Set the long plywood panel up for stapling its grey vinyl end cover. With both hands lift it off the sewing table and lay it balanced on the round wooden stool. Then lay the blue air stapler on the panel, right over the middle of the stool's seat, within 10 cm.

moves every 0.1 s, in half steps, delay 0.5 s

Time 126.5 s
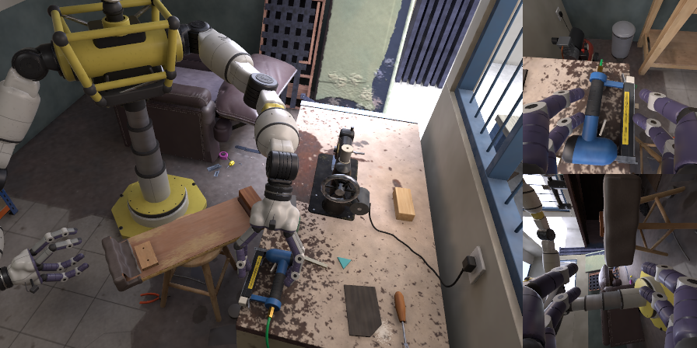C544 R320818458578514561489599492135t529420735i529581734m471580734r471419735e220771514 L512749394490581442402500518113t530573735i529435734m471431734r471567734e505687560

L502500499t500479496i500532492m500545492r500455491
Lt500490498i500526494m500538493r500458493
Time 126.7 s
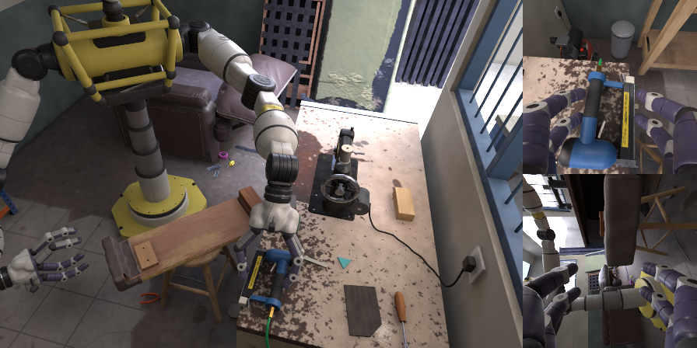C544 R320818458578514560489599492135t529420735i529581734m471580734r471419735e220771514 L512751393489581442402499518106t530568735i529436734m471428734r471570734e503688559

Lt500514503i500489502m500507500r500488501
L496500501500500500500i500486502m500507500r500485501
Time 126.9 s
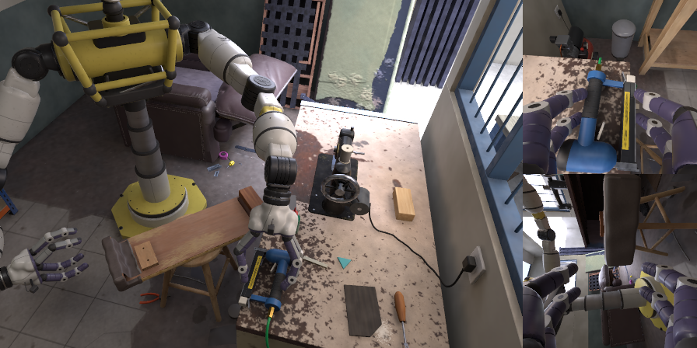C544 R320818458579514560489599492135t529420735i529581734m471580734r471419735e220771515 L512752393490581442401500517096t530563735i529442734m471430735r471569734e503689558

Li500484502m500508500r500482500
Li500493500m500512499r500481499
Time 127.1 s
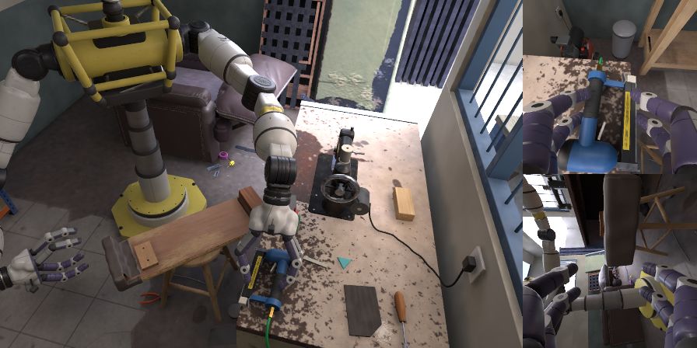C544 R320818458578514560489599492135t529420735i529581734m471580734r471419735e220771515 L512752393490581442401500517076t530550733i529449733m471433735r471570734e503689559

Li500501500m500514499r500480499
L501500497m500516499r500478499
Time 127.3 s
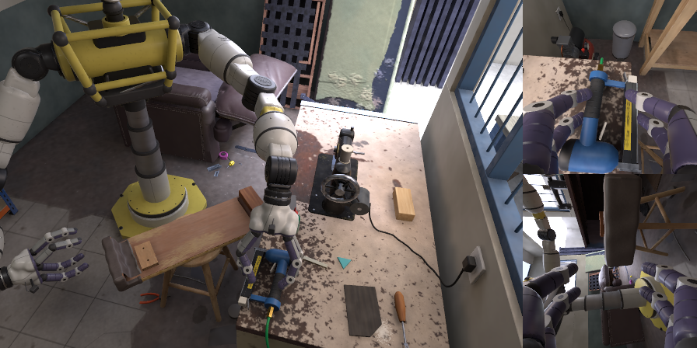C544 R320818458578514560489599492135t529420735i529581734m471580734r471419735e220771514 L512752393490580441401500517068t530544731i529450733m471435735r471572734e503689559

Li500503500m500518499r500477499
Lm500519499r500475498
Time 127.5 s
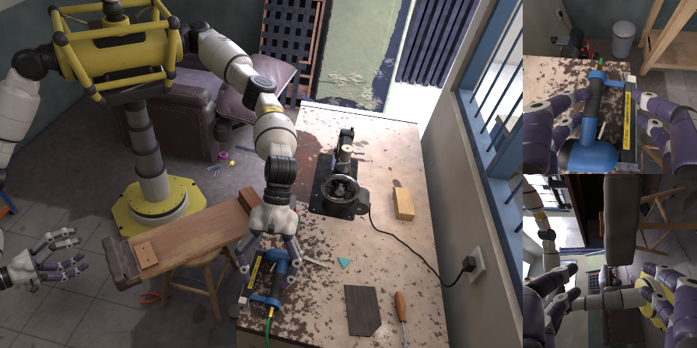C544 R320818458578514560489599492135t529420735i529581734m471580734r471419735e220771514 L512752393490580441401500517092t530559735i529441735m471432735r471570735e504689559

Lm500521498r500474498
L501498502m500523498r500472497
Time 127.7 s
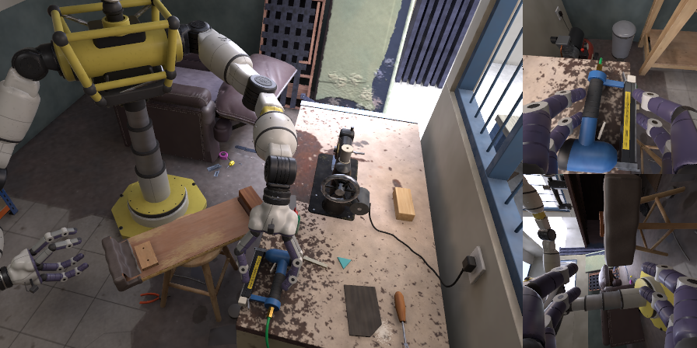C544 R320818458579514560489599492135t529420735i529581734m471580734r471419735e220771515 L512752393490580441401500517098t530560735i529436735m471431735r471570735e504689559

L495482508m500524498r500471497e520488514
L486466520m500526497r500470496
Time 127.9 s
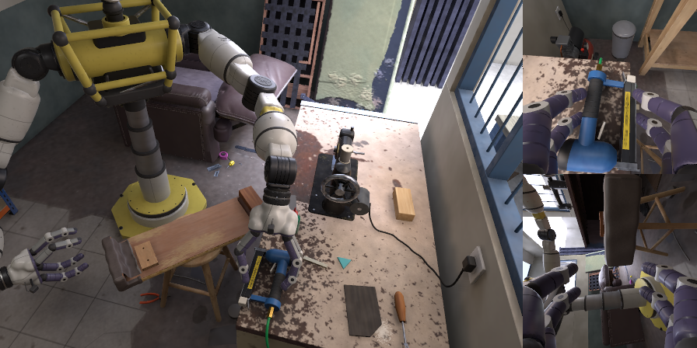C544 R320818458578514560489599492135t529420735i529581734m471580734r471419735e220771515 L512752393490581442401500517096t530560735i529439735m471431735r471569735e504689559

L462452541m500529496r500469495
L440454562m500531496r500468495
L425472572m500533495r500467495e571494560
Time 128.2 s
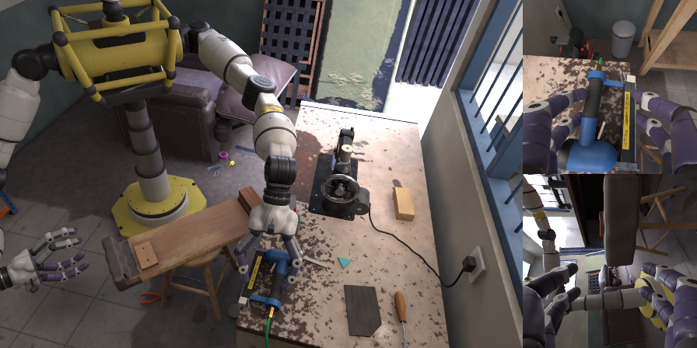C544 R320818458578514560489599492135t529420735i529581734m471580734r471419735e220771514 L512752393490581442401500517095t530560735i529439735m471431735r471569735e503689559

L418490577m500534494r500466494e560496556
L414504581m500536494r500465494e549504548
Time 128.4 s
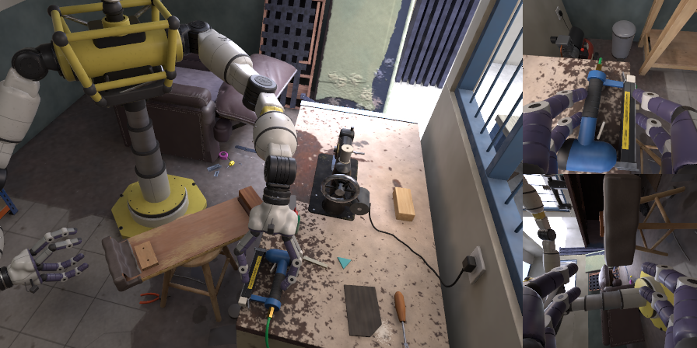C544 R320819458578514560489599492135t529420735i529581734m471580734r471419735e220771515 L511752394490581442401500517095t530560735i529439735m471430735r471568735e505689560

L415514580m500538493r500463493e541506544
L420526576m500539493r500462493
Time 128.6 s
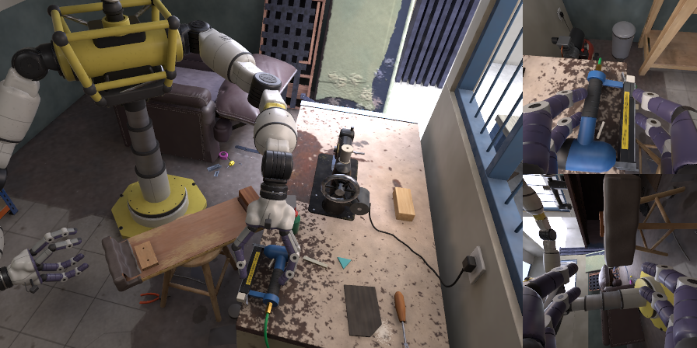C544 R320818458578514560489599492135t529420735i529581734m471580734r471419735e220771514 L508748397491580441401501516095t530560735i529439735m471430735r471567735e511688564

L421538578m500541492r500461492
L427542571m500542492r500460492
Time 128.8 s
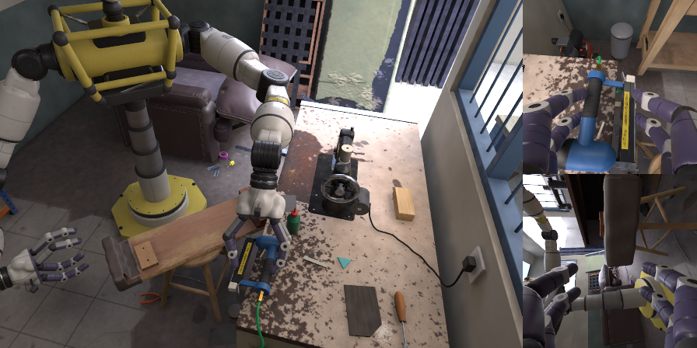C544 R320818458579514560489599492135t529420735i529581734m471580734r471419735e220771514 L501745404493580440401502515095t530560735i529439735m471430735r471567735e519687571

L433548571m500544491r500458491e516520524
L436562572m500545491r500457491e513526523
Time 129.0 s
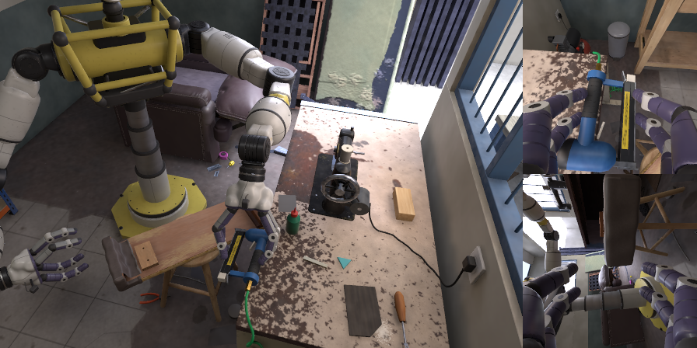C544 R320818458579514560489599492135t529420735i529581734m471580734r471419735e220771515 L492746412493579440401502515095t530560735i529439735m471430735r471567735e525688577

L443566569m500546490r500456490e514526525
L448570570m500548490r500454490
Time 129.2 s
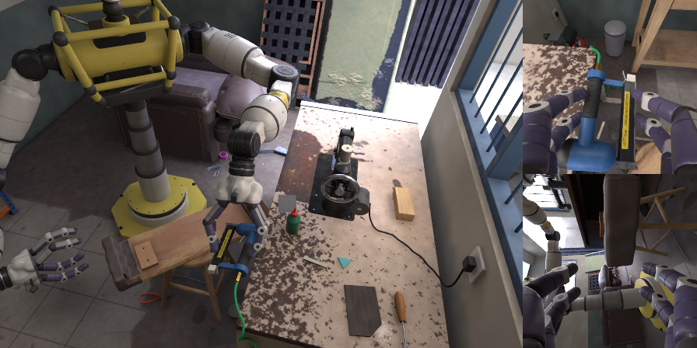C544 R320819458578514560489599492135t529420735i529581734m471580734r471419735e220772515 L484749420493579439401502515095t530560735i529439735m471431735r471567735e529689582

L453574572m500549489r500453489
L457574572m500550489r500452489
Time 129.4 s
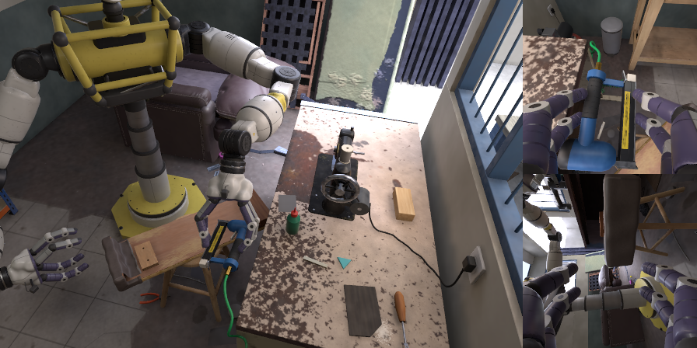C544 R320818458579514560489599492135t529420735i529581734m471580734r471419735e220772515 L476754427492579439401502515095t530560735i529439735m471431735r471567735e531692586

L458574574m500551489r500451489e508536527
L458572574m500552489r500450489e508532527
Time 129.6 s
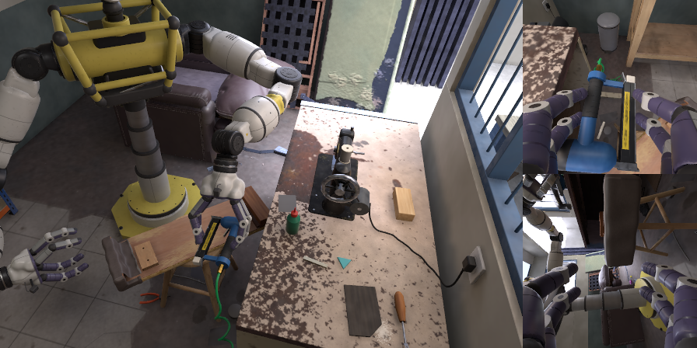C544 R320818458579514560489599492135t529420735i529581734m471580734r471419735e220771515 L469760435492579440401501515095t530560735i529439735m471431735r471568735e533695589

L459568576m500553488r500449488e506534526
L457568583m500554488e505540528
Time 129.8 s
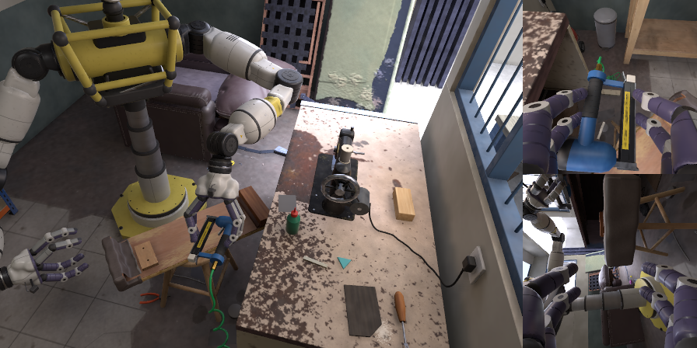C544 R320819458579514560489599492135t529420735i529581734m471580734r471419735e220771515 L463768442491580440401501516095t530560735i529439735m471432735r471568735e534699592

L455566584m500555488r500448488e505540528
L455562582m500556488r500447488e499540524
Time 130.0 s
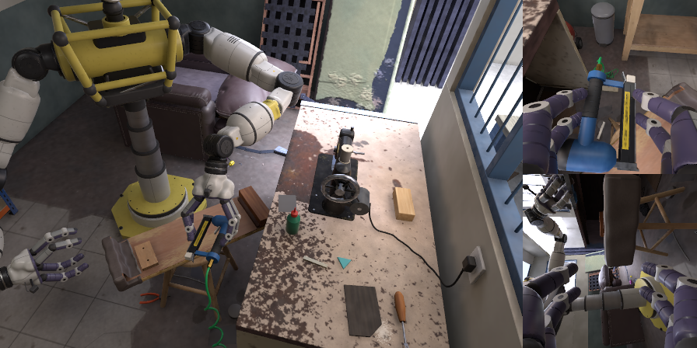C544 R320818458579514560489599492135t529420735i529581734m471580734r471419735e220771515 L459777449491580440401501516095t530560735i529439735m471431735r471568735e535704595

L451562584m500557487r500446488e496542523
L451562584r500445487e494544522
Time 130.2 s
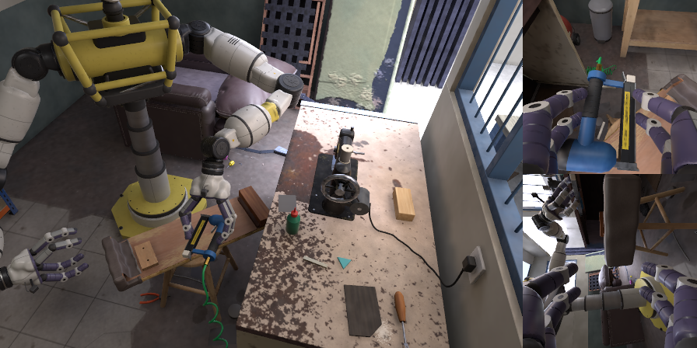C544 R320818458579514560489599492135t529420735i529581734m471580734r471419735e220771515 L455784456491579440401501516095t530560735i529439735m471432735r471568735e536708598

L453566577504500499500r500444487e490546519
L457568566e487546516
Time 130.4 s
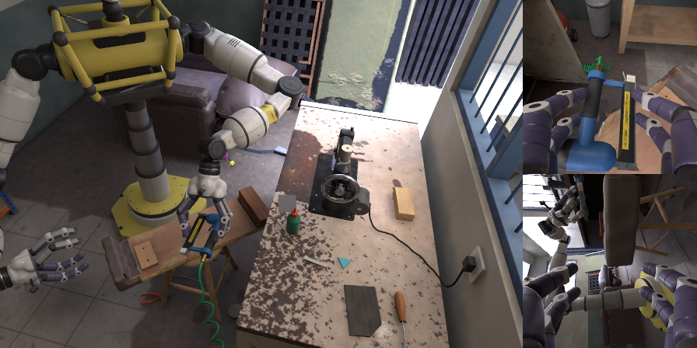C544 R320819458579514560489599492135t529420735i529581734m471580734r471419735e220771515 L450792465491580440401501516095t530560735i529439735m471432735r471568735e537713602

L465564552e485542512
L481554533e490530508
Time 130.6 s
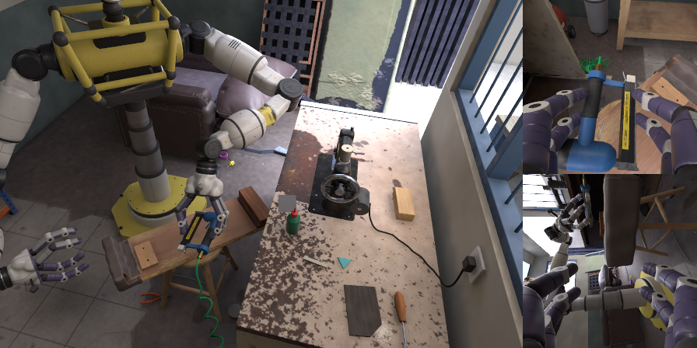C544 R320819458579514560489599492135t529420735i529581734m471580734r471419735e220771515 L445799473491580440401501516095t530560735i529439735m471432735r471568735e537718605

L489540517e493518503
L498520505
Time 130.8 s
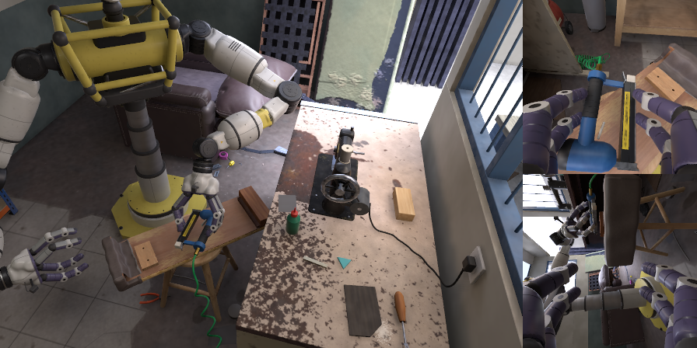C544 R320818458579514560489599492135t529420735i529581734m471580734r471419735e220771515 L440806481491580440401501516095t530560735i529439735m471432735r471568735e537723608

hold
Lr500444487
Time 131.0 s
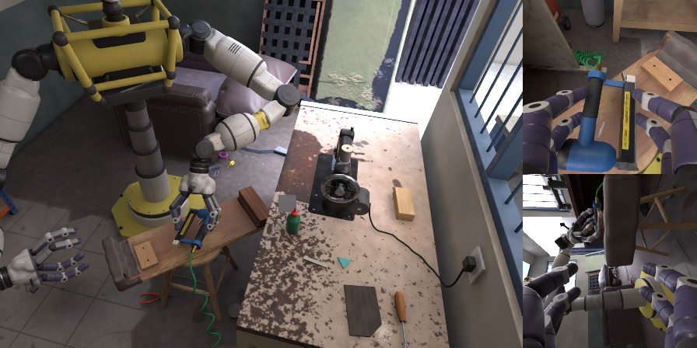C544 R320818458579514560489599492135t529420735i529581734m471580734r471419735e220771515 L435813488491580440401501516095t530560735i529439735m471432735r471568735e535729610

hold
hold
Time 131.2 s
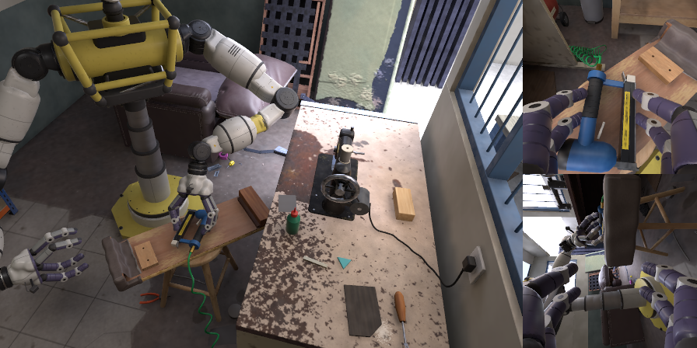C544 R320819458578514560489599492135t529420735i529581734m471580734r471419735e220771515 L433820492491580441401501516095t530560735i529439735m471432735r471568735e534733612

hold
hold
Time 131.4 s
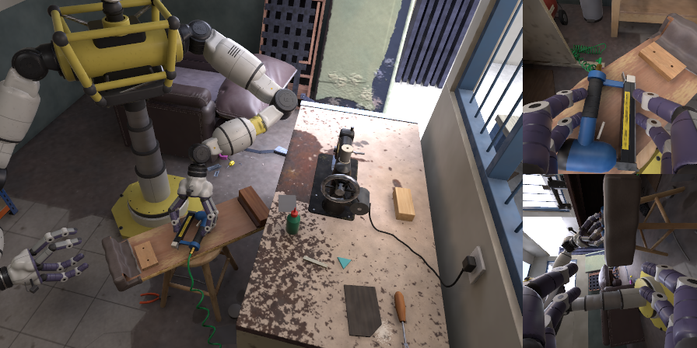C544 R320818458578514560489599492135t529420735i529581734m471580734r471419735e220771515 L432822492491580441401500516095t530560735i529439735m471432735r471567735e533734612

hold
hold
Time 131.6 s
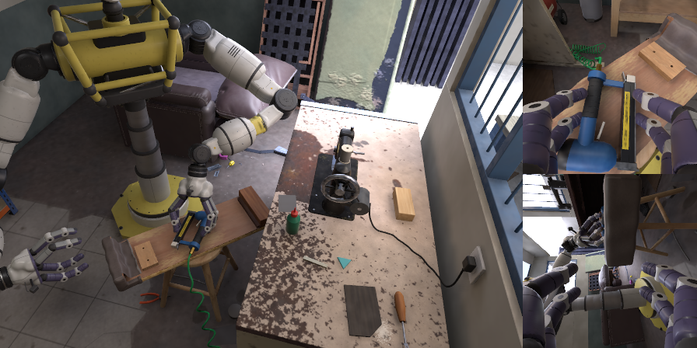C544 R320818458578514560489599492135t529420735i529581734m471580734r471419735e220771515 L433822492490580441401500516095t530560735i529439735m471432735r471567735e533734612

hold
hold
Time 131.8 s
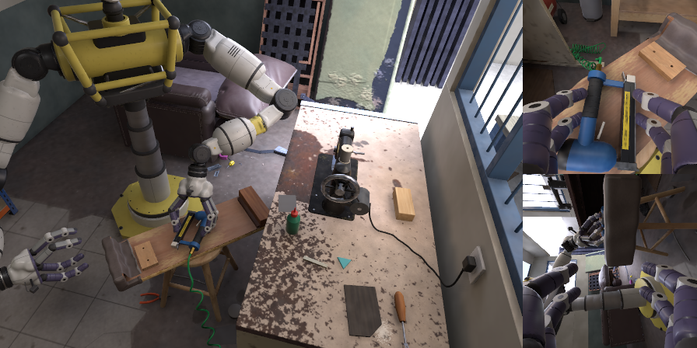C544 R320818458578514560489599492135t529420735i529581734m471580734r471419735e220771515 L433822492490580441401500516095t530560735i529439735m471432735r471567735e533734612

hold
L500500500500500500500
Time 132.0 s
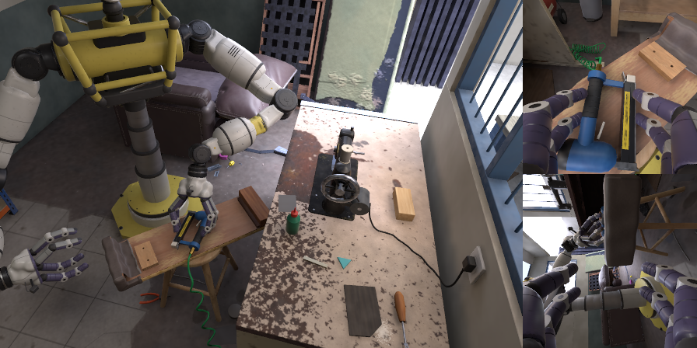C544 R320818458578514560489599492135t529420735i529581734m471580734r471419735e220771515 L433822492490580441401500516095t530560735i529439735m471432735r471567735e533734612

hold
hold
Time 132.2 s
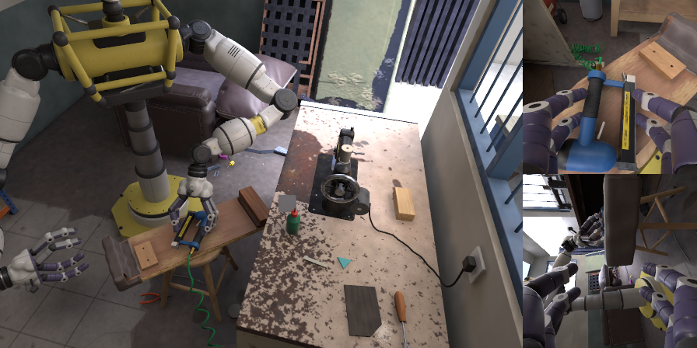C544 R320818458578514560489599492135t529420735i529581734m471580734r471419735e220771515 L433822492490580441401500516095t530560735i529439735m471432735r471567735e533734612

hold
Lt500505500i500495500m500553489r500448489
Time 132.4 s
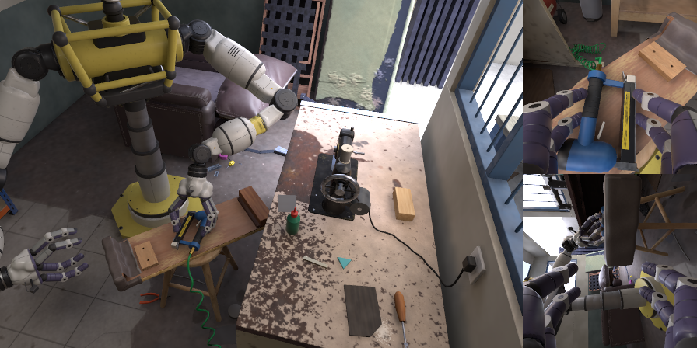C544 R320818458578514560489599492135t529420735i529581734m471580734r471419735e220771515 L433822492490580441401500516095t530560735i529439735m471432735r471567735e533734612

Lt500517500i500483500m500542493r500460493
Lt500524500i500476500m500532497r500470497
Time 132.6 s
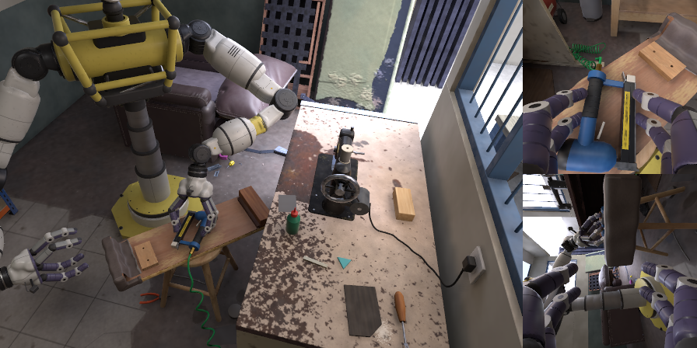C544 R320818458578514560489599492135t529420735i529581734m471580734r471419735e220771515 L433823492490580441401500516095t530560735i529439735m471432735r471567735e533734612

Lm500528498r500473498
Lm500525498r500476498
Lm500523499r500479499
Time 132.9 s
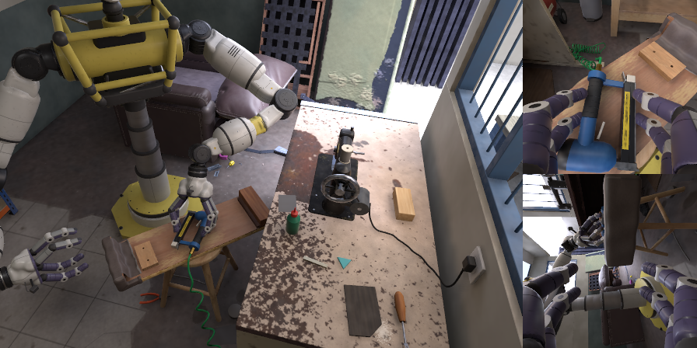C544 R320818458578514560489599492135t529420735i529581734m471580734r471419735e220771514 L433823492490580441401500516095t530560735i529439735m471432735r471567735e533734612

Lm500520499r500483499
Lm500516500r500486500
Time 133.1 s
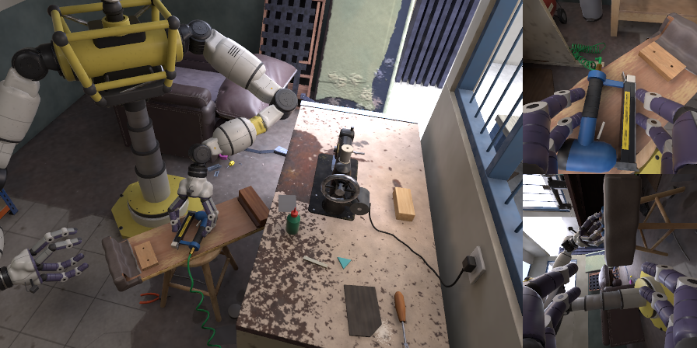C544 R320818458578514560489599492135t529420735i529581734m471580734r471419735e220771514 L433823492490580441401500516116t530571735i529430735m471431735r471568735e533734612

Lm500513500r500489500
Lm500510500r500492500
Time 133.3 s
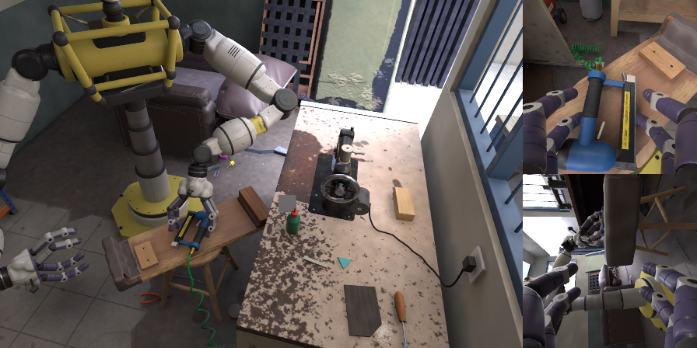C544 R320818458578514560489599492135t529420735i529581734m471580734r471419735e220771514 L433822492490580441401500516142t530584735i529417735m471431735r471568735e533734612

Lm500507500r500495500
Lm500504500r500499500
Lm500501500r500502500
Lm500498500r500504500
Lm500495500r500507500
Lm500493500r500509500
Lm500491499r500510499
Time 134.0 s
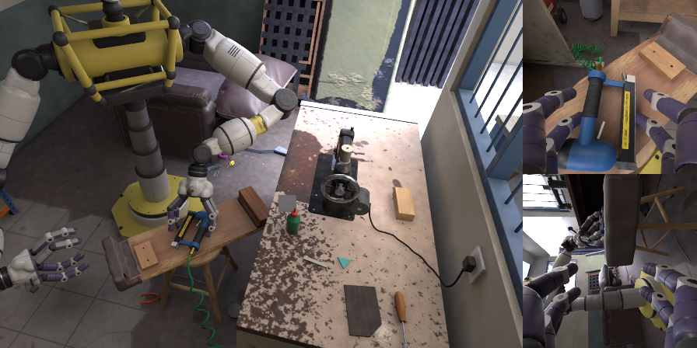C544 R320818458578514560489599492135t529420735i529581734m471580734r471419735e220771514 L433822493490581441401500516144t530585735i529415735m471430736r471570735e533734612

Lm500491499r500509499
Lm500492499
Lm500494500
hold
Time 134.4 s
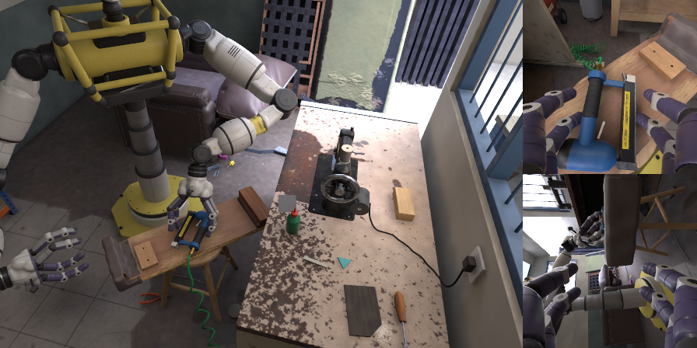C544 R320818458578514560489599492135t529420735i529581734m471580734r471419735e220771515 L433822492490580441401500516144t530585735i529415735m471428736r471573736e533734612

Lm500498500
hold
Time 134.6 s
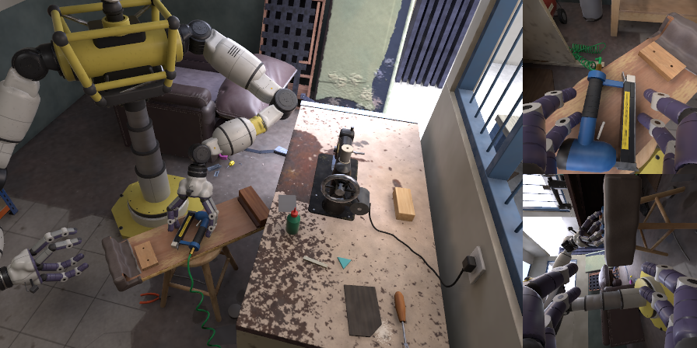C544 R320818458578514560489599492135t529420735i529581734m471580734r471419735e220771515 L432822492491580441401500516144t530585735i529415735m471424736r471579735e533734612

L500484506
L501464514
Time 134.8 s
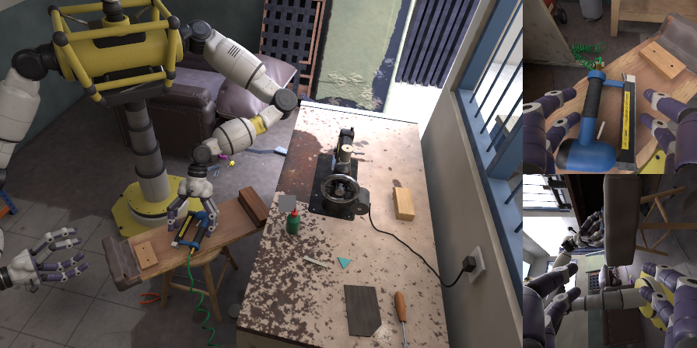C544 R320818458578514560489599492135t529420735i529581734m471580734r471419735e220771515 L432823492490580441401500516144t530585735i529415735m471418735r471584735e533734612

L504444522e517470504
L504432526502500499500
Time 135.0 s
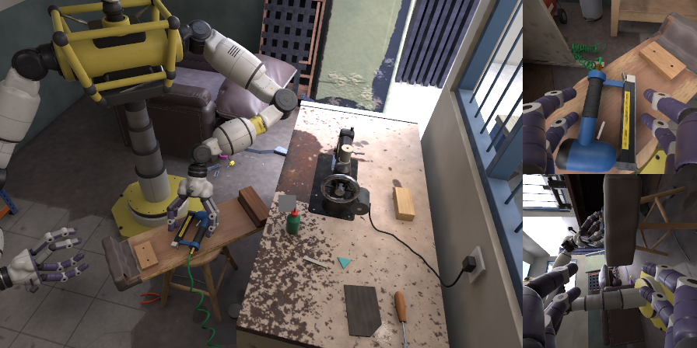C544 R320818458578514560489599492135t529420735i529581734m471580734r471419735e220771514 L433823492490580441401500516144t530585735i529415735m471415735r471585735e533734612

L503426529
L502426533e521464509
L502430538e521462509
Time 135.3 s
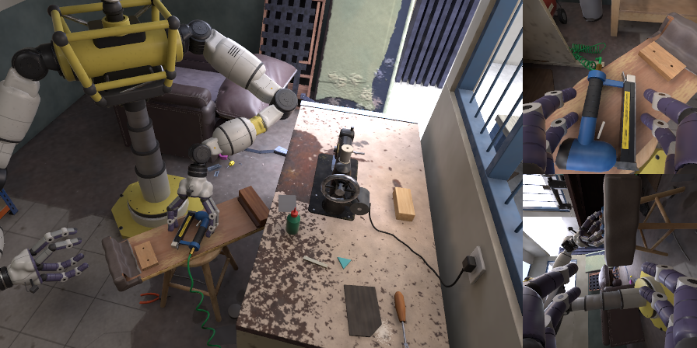C544 R320818458578514560489599492135t529420735i529581734m471580734r471419735e220771515 L432822493490580441401500516144t530585735i529415735m471415735r471585735e534734612

L501430540e521462509
L502430544e520464512
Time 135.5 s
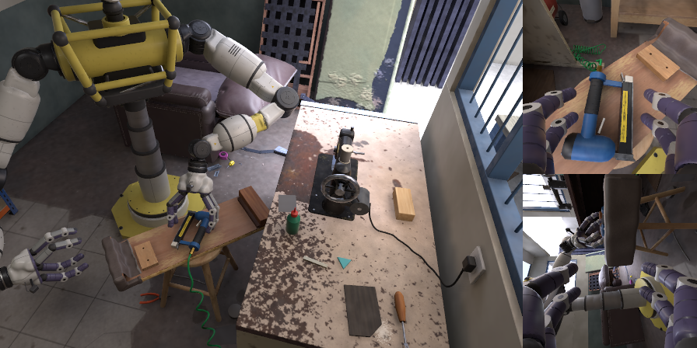C544 R320818458578514560489599492135t529420735i529581734m471580734r471419735e220771515 L433816495491580441401500516144t530585735i529415735m471415735r471585735e536731613

L500434545e518466512
L500440543e515468511
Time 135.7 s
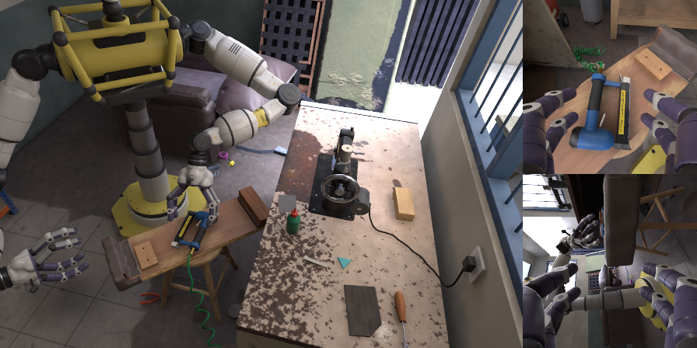C544 R320818458579514560489599492135t529420735i529581734m471580734r471419735e220771515 L433808498490580441401500516144t530585735i529415735m471415735r471585735e538728614

L500452539
L501468523
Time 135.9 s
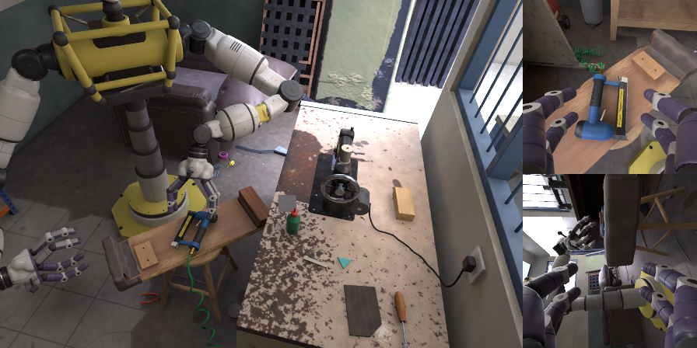C544 R320818458579514560489599492135t529420735i529581734m471580734r471419735e220771515 L433801502490580441401500516144t530585735i529415735m471415735r471585735e540724616

hold
hold
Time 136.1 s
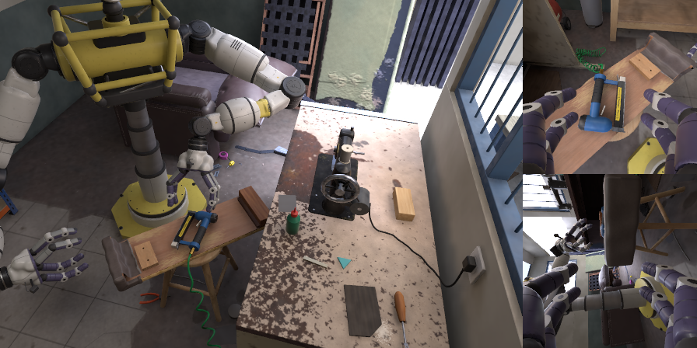C544 R320818458579514560489599492135t529420735i529581734m471580734r471419735e220771515 L434792508490580441401500516144t530585735i529415735m471415735r471585735e543719619

hold
R500500500
